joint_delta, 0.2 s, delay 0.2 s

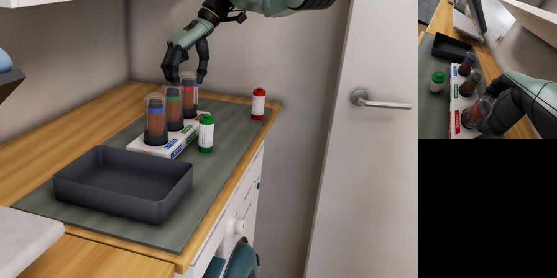R joints 22 53 36 37 -91 -92, 741 -128 154, 0 1 -100, 33 95 1, 52, tips 20 20 149, 31 91 150, 8 91 151, -14 52 68. Torso joints 825. Camera -35 692 474, 59 -70 -41, -75 -66 4

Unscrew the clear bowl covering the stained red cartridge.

R502425649494517644508t500496500i500505500m500505500r500500500
